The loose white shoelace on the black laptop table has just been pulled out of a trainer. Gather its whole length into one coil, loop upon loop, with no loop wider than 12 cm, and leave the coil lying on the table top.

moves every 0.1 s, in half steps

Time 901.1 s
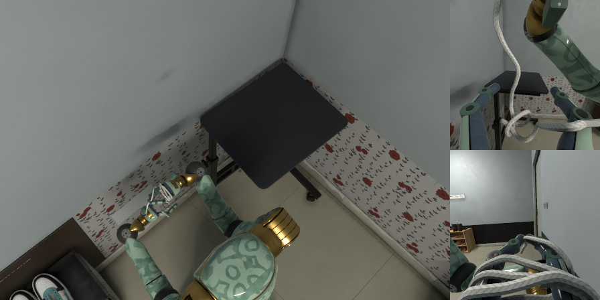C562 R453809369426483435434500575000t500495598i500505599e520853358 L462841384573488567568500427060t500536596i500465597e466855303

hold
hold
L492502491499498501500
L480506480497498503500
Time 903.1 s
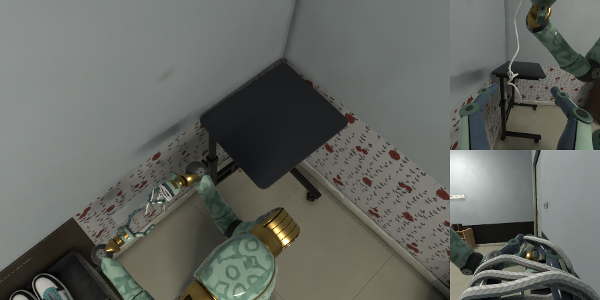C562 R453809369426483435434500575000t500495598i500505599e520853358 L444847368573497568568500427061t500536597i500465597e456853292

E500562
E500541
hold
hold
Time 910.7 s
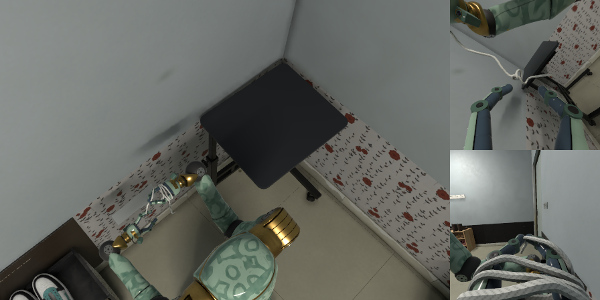C562 R453809369426483435434500575000t500495598i500505599e520853358 L449854372574499568530590469028t500520597i500481597e460854296

L515514508559498555500t500499500i500502500
L513512509557498556500t500499500
L513512509557498556500
L515510510557500556500i500499500
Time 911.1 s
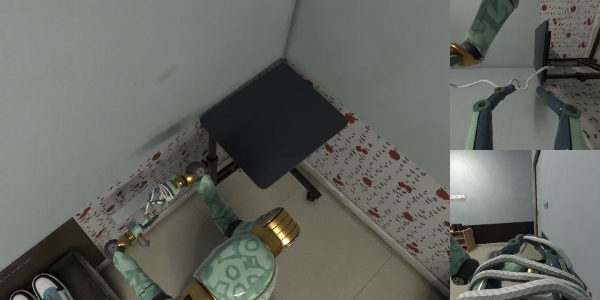C562 R453809369426483435434500575000t500495598i500505599e520853358 L451857374573499568490599512024t500518596i500483597e463855298

L516510512554500553500
L522510517542498543500
L530512524530498529500
L533508526516500515500
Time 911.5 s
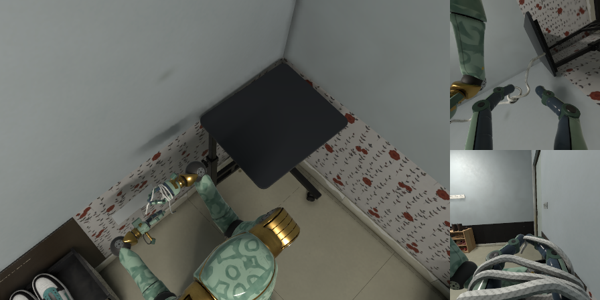C562 R453809369426483435434500575000t500495598i500505599e520853358 L456860378573500568461582542024t500518596i500483597e466855300

L530502527506500505500
L525498523
L521498516
L512498508
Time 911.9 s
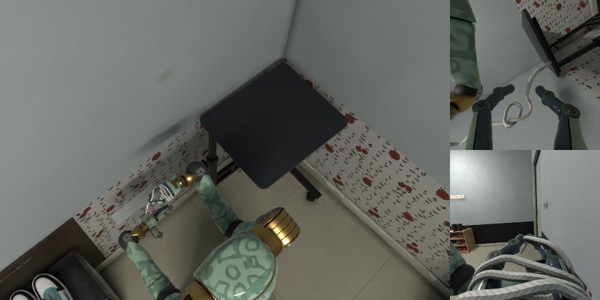C562 R453809369426483435434500575000t500495598i500505599e520853358 L461860383573500568459580544024t500518596i500483597e468855303

hold
hold
hold
hold
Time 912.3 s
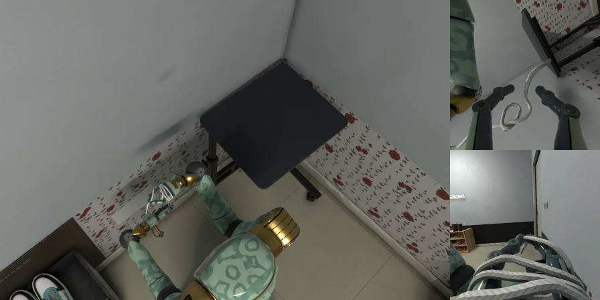C562 R453809369426483435434500575000t500495598i500505599e520853358 L462860383573500568459580544024t500518596i500483597e468855303

hold
L501500499
hold
hold
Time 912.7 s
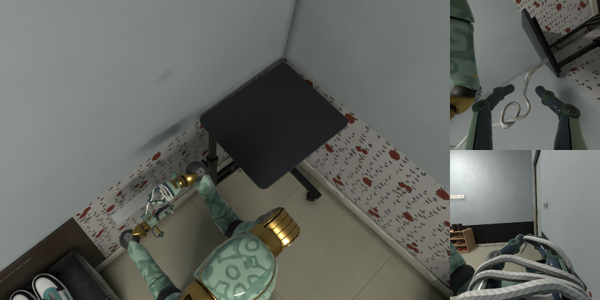C562 R453809369426483435434500575000t500495598i500505599e520853358 L462860383573500568459580544024t500518596i500483597e468855303

hold
hold
hold
hold
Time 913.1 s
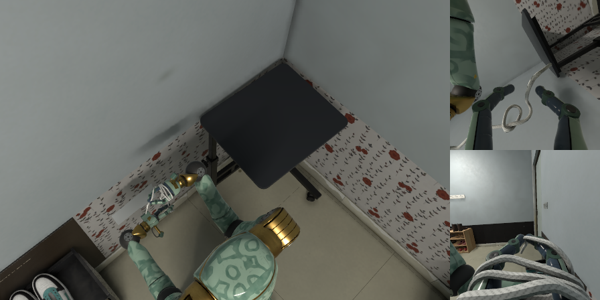C562 R453809369426483435434500575000t500495598i500505599e520853358 L462860383573500568459580544024t500518596i500483597e468855303

hold
hold
hold
hold
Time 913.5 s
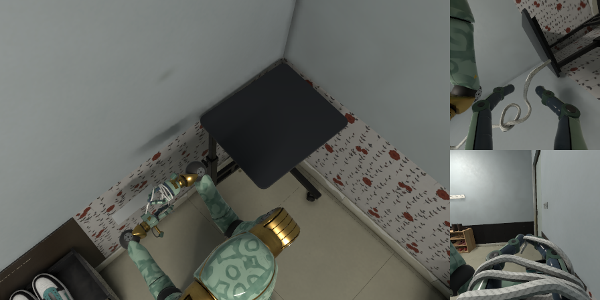C562 R453809369426483435434500575000t500495598i500505599e520853358 L462860383573500568459580544024t500518596i500483597e468855303

hold
hold
hold
hold
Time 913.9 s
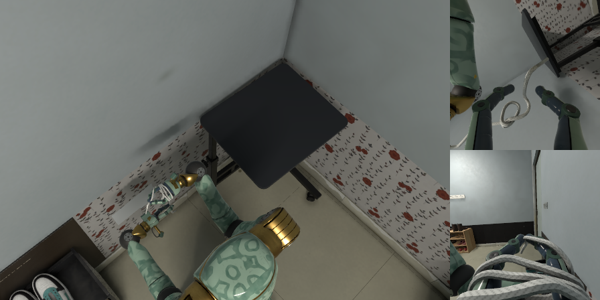C562 R453809369426483435434500575000t500495598i500505599e520853358 L462860383573500568459580544024t500518596i500483597e468855303

hold
hold
hold
hold
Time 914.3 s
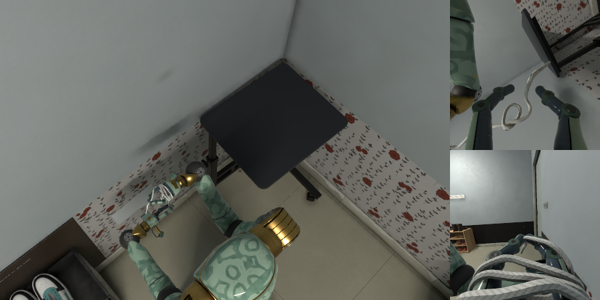C562 R453809369426483435434500575000t500495598i500505599e520853358 L462860383573500568459580544024t500518596i500483597e468855303

hold
hold
hold
hold
L495500493
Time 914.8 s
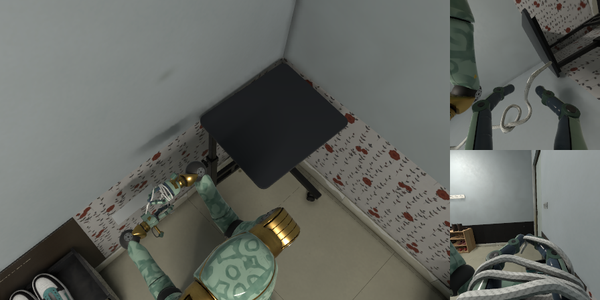C562 R453809369426483435434500575000t500495598i500505599e520853358 L462860383573500568459580544024t500518596i500483597e468855303

L492500491
L494500492
L498498496
hold
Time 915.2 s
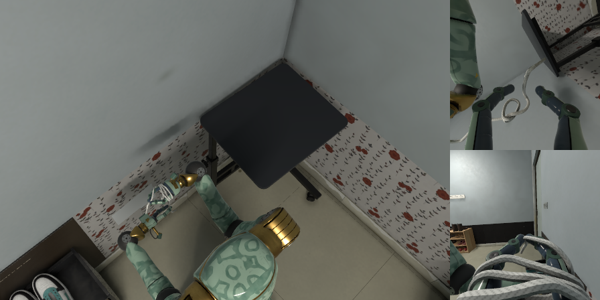C562 R453809369426483435434500575000t500495598i500505599e520853358 L460860382573500568459580544024t500518596i500483597e468855303

hold
hold
hold
hold
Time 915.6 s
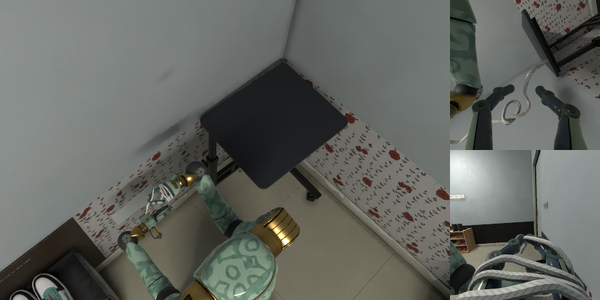C562 R453809369426483435434500575000t500495598i500505599e520853358 L460860382573500568459580544024t500518596i500483597e468855303

hold
hold
hold
hold
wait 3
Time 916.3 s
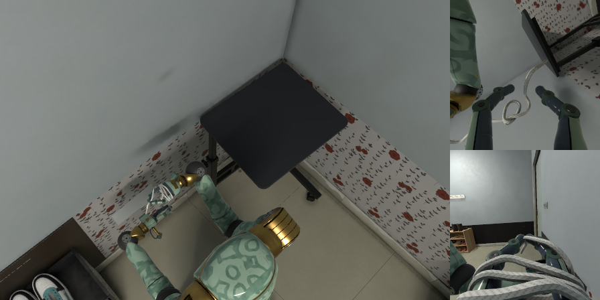C562 R453809369426483435434500575000t500495598i500505599e520853358 L460860382573500568459580544024t500518596i500483597e468855303

hold
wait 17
L504498501t500495500i500505500
L507498504
Lt500495500i500505500
